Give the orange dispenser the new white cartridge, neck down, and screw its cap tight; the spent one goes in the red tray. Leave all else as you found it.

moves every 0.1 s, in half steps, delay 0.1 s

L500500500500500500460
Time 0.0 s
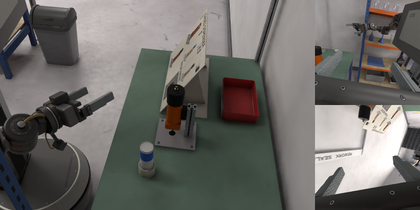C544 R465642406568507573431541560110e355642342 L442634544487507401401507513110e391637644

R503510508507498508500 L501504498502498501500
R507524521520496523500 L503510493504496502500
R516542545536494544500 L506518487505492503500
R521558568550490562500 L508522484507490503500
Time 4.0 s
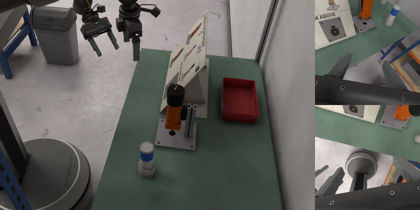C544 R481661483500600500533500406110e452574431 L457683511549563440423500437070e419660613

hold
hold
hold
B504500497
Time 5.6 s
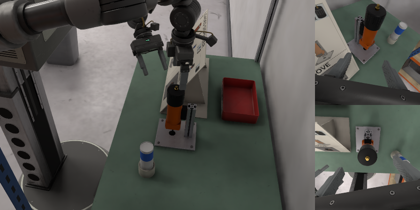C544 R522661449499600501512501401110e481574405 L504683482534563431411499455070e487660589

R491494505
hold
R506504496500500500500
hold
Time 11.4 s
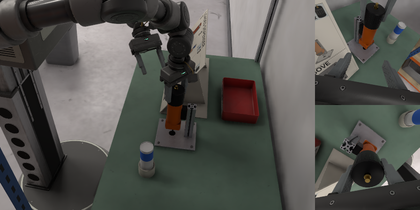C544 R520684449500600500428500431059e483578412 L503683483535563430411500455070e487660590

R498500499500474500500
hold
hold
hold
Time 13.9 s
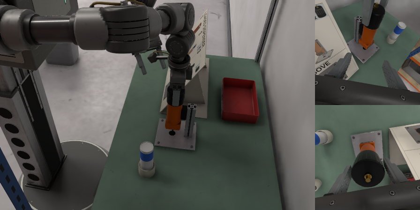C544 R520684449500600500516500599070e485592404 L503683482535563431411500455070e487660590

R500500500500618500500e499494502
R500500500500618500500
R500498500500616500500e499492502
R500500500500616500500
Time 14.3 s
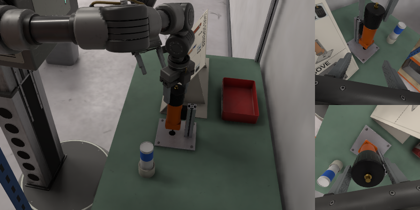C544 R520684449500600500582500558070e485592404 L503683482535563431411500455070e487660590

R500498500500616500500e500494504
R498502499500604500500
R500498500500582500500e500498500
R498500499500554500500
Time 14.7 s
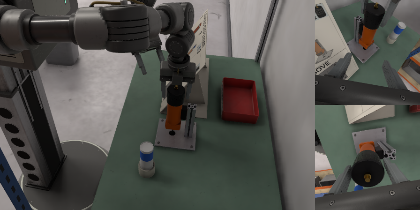C544 R520684449500600500599500485070e485592404 L502683482535563431411500455070e487660590

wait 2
R500500500500500500500
hold
R500500500500500500460
R500500500500500500460
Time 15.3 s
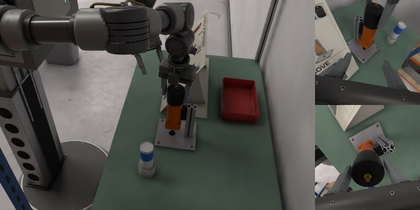C544 R520684449500600500592500462070e485593404 L503683482535563430411500455070e487660590

R500500500500500500460
R500500500500500500460
R498500499500500500490
R498500499500500500490
R500500500500496500490
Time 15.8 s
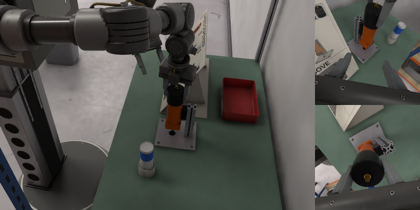C544 R520684449500600500592500462059e485593404 L503683482535563431411500455070e487660590

R500500500500472500500e499488506
R500500500500444500500
R500500500500414500500
R498500499500396500500
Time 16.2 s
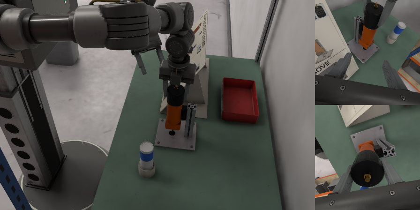C544 R520684449500600500599500486059e485591405 L502683482535563431411500455070e487660590

R498500499500386500500e498472514
R498500499500382500500
R498500499500382500500
R498500499500382500500
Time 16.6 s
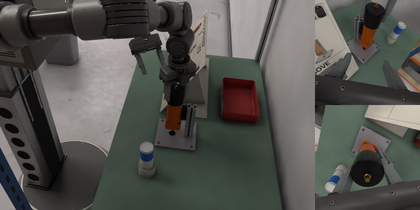C544 R520683449500600500581500559059e484586407 L503683482535563430411500455070e487660590

R498500499500382500500e496470522
R498500499500382500500e497478516
R498500499500382500500
R498500499500382500500e499496502
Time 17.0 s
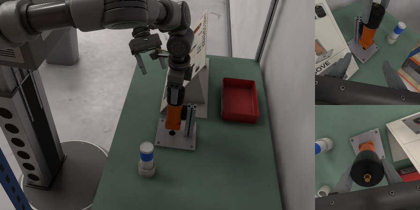C544 R520683449500600500514500599059e484581410 L502683483535563430411500455070e487660590

R498500499500380500500e499496502
R498500499500382500500e501504498
R498500499500382500500e500500500
R498500499500382500500e499500497
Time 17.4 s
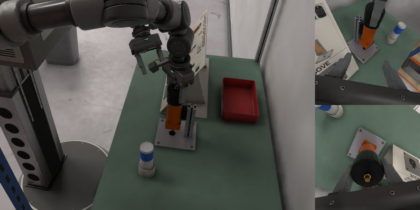C544 R520683449500600500438500578059e484580411 L503683483535563430411500455070e487660590

R498500499500382500500e499500497
R499500497500382500500e500500500
R499500497500382500500e499498497
R499500497500380500500e499498497
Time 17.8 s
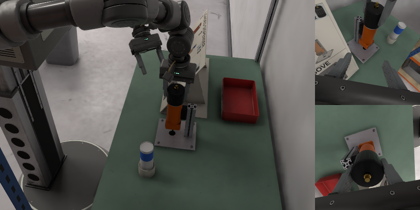C544 R520683449500600500401500510059e483580411 L502683483535563430411500455070e487660590

R499500497500380500500e499500497
R499500497500386500500
R499500497500406500500
R499500497500430500500
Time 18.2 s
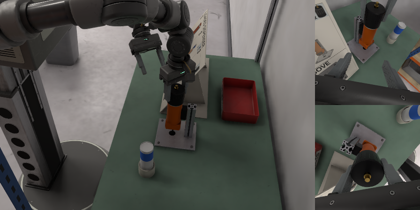C544 R520683449500600500423500437059e483579411 L502683483535563431411500455070e487660590

R499500497500462500500
hold
R499500497500498500500
hold
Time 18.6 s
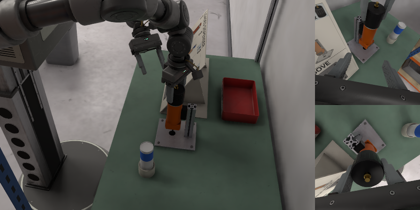C544 R520683449500600500440500420059e483577413 L503683483535563430411500455070e487660589

hold
R499500497500500500514
R499500497500500500511
hold
hold
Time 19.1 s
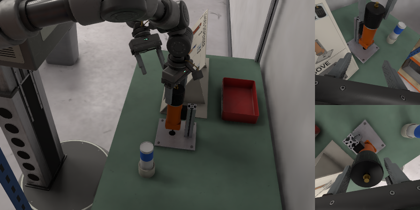C544 R520683449500600500440500420073e483577413 L502683482535563430411500455070e487660589

R501500503500520500500
R501500503500554500500
R500500500500586500500
R501500498500606500500
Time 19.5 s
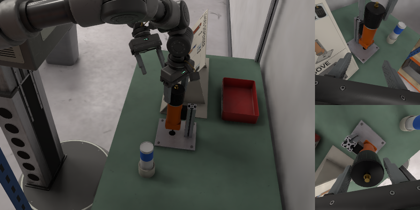C544 R520683449500600500424500435070e483578412 L502683483535563430411500455070e487660589

R499500497500614500500
R500500500501616498500
R499500502500618500500
R499500502500616500500
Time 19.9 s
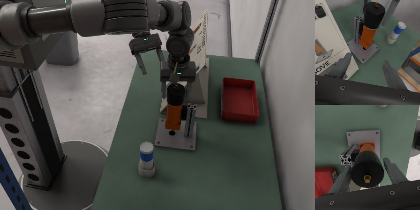C544 R520683449500600500400500507070e484583408 L503683482535563431411500455070e487660589

R500500500500618500500
R500500500500616500500
R500500500500616500500
R500500500500618500500e503520495
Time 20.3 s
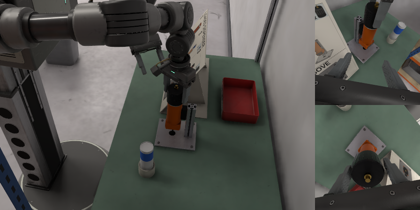C544 R520683449500600501435500576070e485589405 L502683482535563431411500455070e487660589

R500500500498618499500e501506498
R500500500498618499500e501502503
R499500502500616500500e500494504
R500500500500618500500
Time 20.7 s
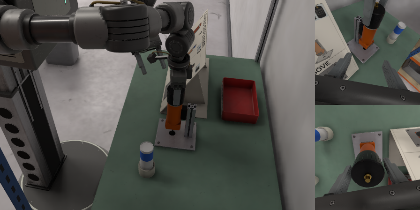C544 R520683449500600500510500600070e485592404 L502683482535563430411500455070e487660590

R498498499500616500500e500500500
R498500499500618500500e499498497
R500498500500618500500e499492502
R500500500500618500500e500500500
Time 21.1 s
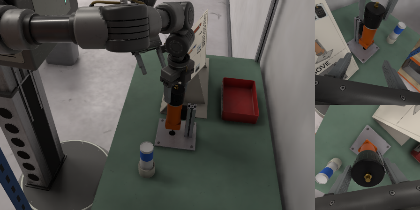C544 R520683449500600500578500562070e485592404 L503683482535563431411500455070e487660590

R500500500500616500500e500500500
R500500500500618500500e500500500
R500500500500606500500e499494502
R500500500500582500500
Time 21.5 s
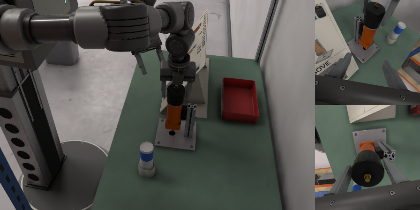C544 R520683449500600500599500488070e485591404 L503683482535563431411500455070e487660590

R500500500500552500500
R500500500500524500500
R500500500500508500500
hold
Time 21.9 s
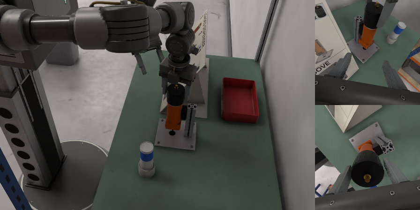C544 R520683449500600500590500457070e485592404 L502683482535563431411500455070e487660590

hold
R498500499500498500460
R498500499500500500460
R500500500500500500460
hold
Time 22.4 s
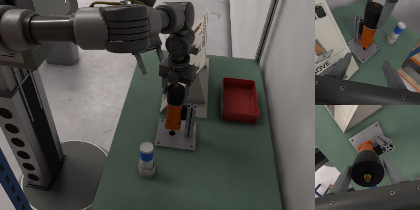C544 R520683449500600500590500457062e485592404 L502683482535563430411500455070e487660590

R500500500500500500490
R500500500500500500490
R500500500500496500490
R500498500500472500500
R500498500500444500500
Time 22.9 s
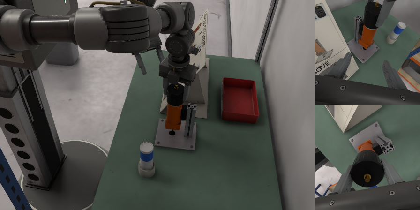C544 R520683449500600500590500457059e485592404 L502683482535563430411500455070e487660590

R500498500500414500500e497474510
R500498500500394500500
R499498502500382500500
R499498502500380500500
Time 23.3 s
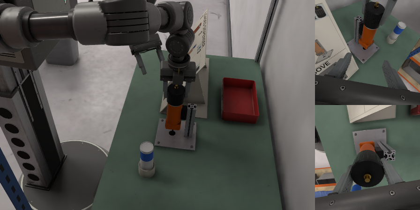C544 R520683449500600500600500498059e485588406 L502683482535563431411500455070e487660590

R497498501500380500500
R497498501500382500500e496470518
R497498501500380500500
R498498499500380500500
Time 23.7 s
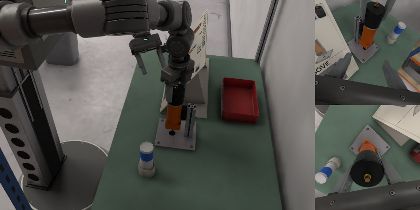C544 R520683449500600500562500578059e484583408 L503683482535563431411500455070e487660590

R498498499500380500500e497482512
R498498499500380500500e498492504
R498498499500382500500e499496502
R498498499500380500500e501502498
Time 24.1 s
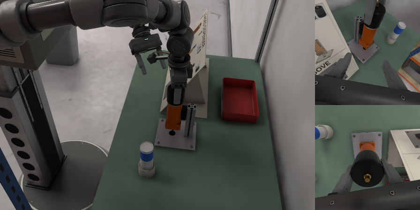C544 R520683449500600500486500599059e483579410 L503683483535563430411500455070e487660590

R498498499500380500500e500500500
R498498499500380500500e500500500
R498498499500380500500e500500500
R498498499500380500500e501502498
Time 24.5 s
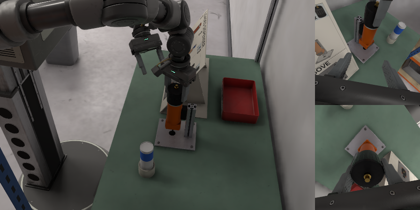C544 R520683449500600500425500566059e483579411 L503683482535563431411500455070e487660590

R499498497500380500500e501504498
R499498497500382500500e501504498
R499498497500380500500e499498502
R499498497500384500500
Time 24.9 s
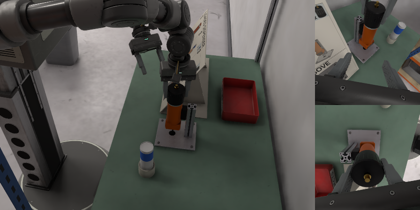C544 R520683449500600500402500480059e483580410 L503683483535563431411500455070e487660590

R499498497500402500500
R501498498500428500500
R501498498500462500500
R501498498500486500500
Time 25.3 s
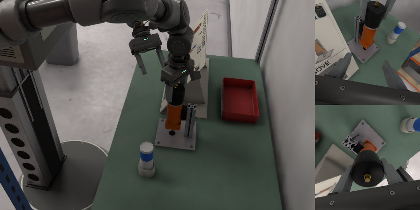C544 R520683449500600500435500424059e483577412 L502683483535563430411500455070e487660589

hold
hold
R501498498500500500515
R501498498500500500511
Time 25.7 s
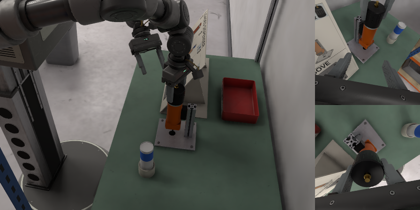C544 R520683449500600500440500420059e483577413 L502683482535563430411500455070e487660589

hold
hold
R497500501500506500500
R497500501500536500500
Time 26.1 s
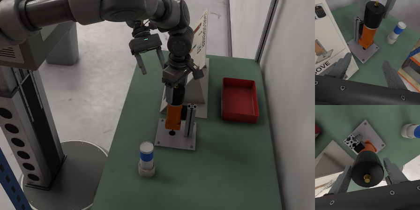C544 R520682449500600500440500420070e483577413 L503683482535563431411500455070e487660589

R499502502500570500500
R500502500500598500500
R501500498500612500500
R500500500500618500500
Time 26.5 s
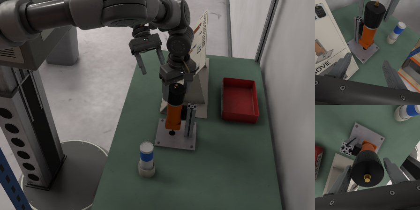C544 R520683449500600500409500458070e483580410 L502683482535563430411500455070e487660589

R500500500498620499500
R498500499500620500500
R500500500500620500500
R500500500500620500500
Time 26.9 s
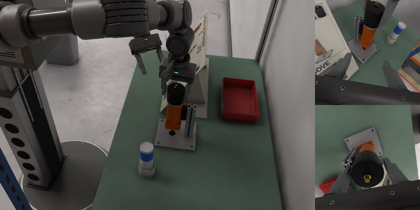C544 R520682449500600500407500537070e484585407 L502683483535563430411500455070e487660589

R500500500500618500500
R500500500498618499500
R499500502498618499500e501508498
R499500502500620500500e500500500
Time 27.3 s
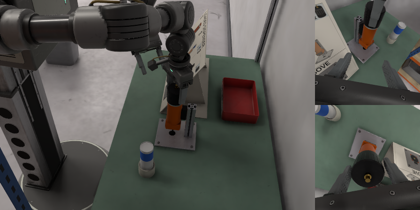C544 R520683449500600500463500593070e485591404 L502683482535563431411500455070e487660589

R500498500500620500500e499492502
R498500499500620500500
R500500500500618500500e500498500
R500502500500620500500e500500500
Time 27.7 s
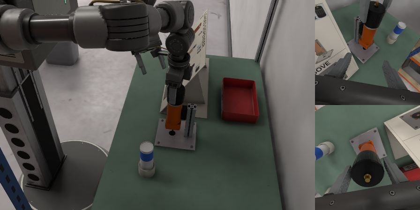C544 R520683449500600500542500591070e485591404 L502683482535563430411500455070e487660589

R500498500500618500500e500494504
R497500501500618500500e500502500
R500498500500618500500e499494502
R500500500500620500500
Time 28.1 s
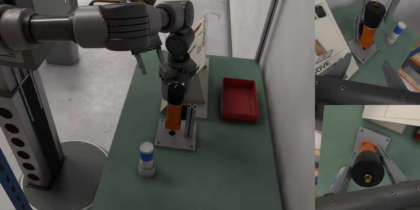C544 R520683449500600500595500532070e485591404 L502683483535563430411500455070e487660590

R500500500500614500500e501500503
R498502499500596500500
R500498500500570500500e499498497
R500500500500540500500
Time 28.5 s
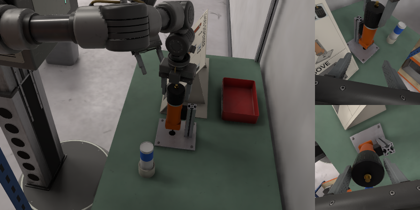C544 R520683449500600500593500462070e485591404 L503683482535563430411500455070e487660590

hold
hold
hold
R498500499500500500460
R498500499500500500460
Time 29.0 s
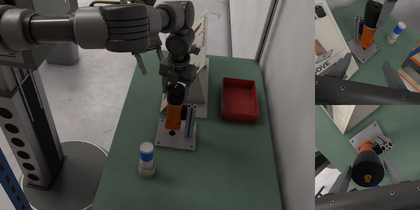C544 R520683449500600500588500452070e485592404 L502683482535563431411500455070e487660590

R498500499500500500460
R500498500500500500460
R499498502500500500490
R499498502500500500490
R499498502500484500490
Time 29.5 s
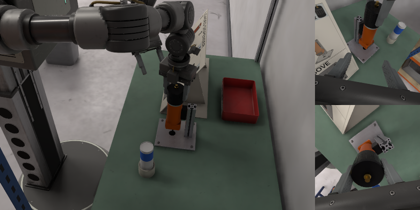C544 R520683449500600500587500451059e485592404 L503683482535563431411500455070e487660590

R499498502500458500500
R499498502500428500500
R499496502500402500500
R497496501500386500500e496466513
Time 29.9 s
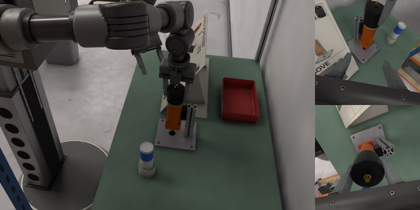C544 R520683449500600500599500483059e485590405 L503683482535563431411500455070e487660590

R497496501500378500500
R497496501500378500500
R497494501500378500500
R497494501500378500500
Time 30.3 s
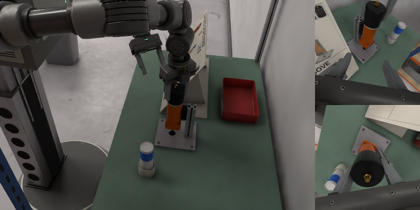C544 R520683449500600500580500560059e484585407 L503683482535563431411500455070e487660589

R497494501500378500500e494464522
R497492501500378500500e495474515
R498492499500378500500e497484510
R498492499500378500500e499496502
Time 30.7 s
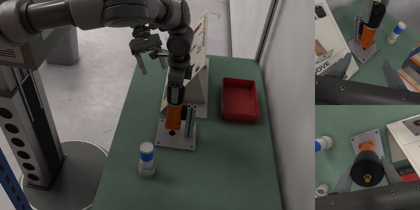C544 R520682449500600500510500600059e483579410 L503683482535563431411500455070e487660590

R498492499500380500500e499496502
R498492499498380499500e499496502
R498492499498380499500e500498500
R498492499500378500500e499494502
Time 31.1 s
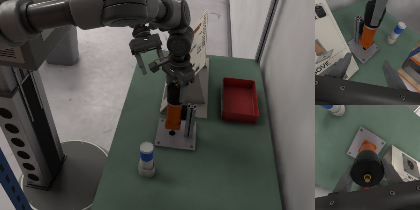C544 R520682449500600500434500575059e483579410 L503683482535563431411500455070e487660590

R498492499500378500500e499496502
R498492499500378500500e498494504
R498492499500378500500e497492501
R498492499500380500500e498496499
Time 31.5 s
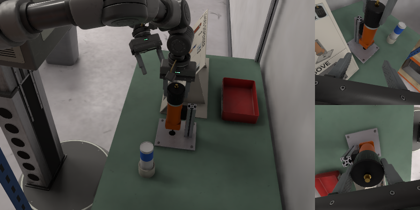C544 R520682449500600500400500501059e483579410 L503683482535563431411500455070e487660590

R498492499500380500500e498492504
R498492499500390500500
R498492499500414500500
R498498499500444500500
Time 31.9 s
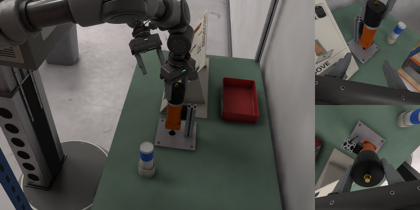C544 R520681449500600500427500431059e483577411 L503683482535563431411500455070e487660590

R500502500500474500500
R500502500
hold
hold
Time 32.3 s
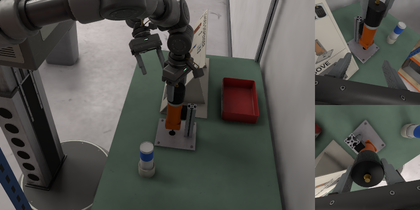C544 R520681449500600500441500420059e482576413 L503683482535563431411500455070e487660590

hold
hold
R500472500
R501442498
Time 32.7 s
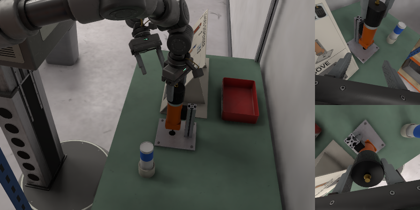C544 R520681449500600500440500420059e482576413 L502683482535563430411500455070e487660590

R501414494500502500500
R500408482500504500500
R508424451500512500500
R514452420500520500500 L503498495
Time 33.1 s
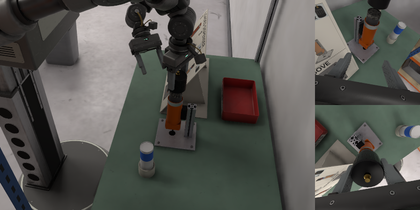C544 R520665447500600500439500421059e478566411 L502683483535563430411500455070e487660590

R519480396500526500500 L514490471500494500500
R520494390500528500500 L526480441498488499500
R520502385500530500500 L539470414497482496500
R519504387500530500500 L545466402497478496500
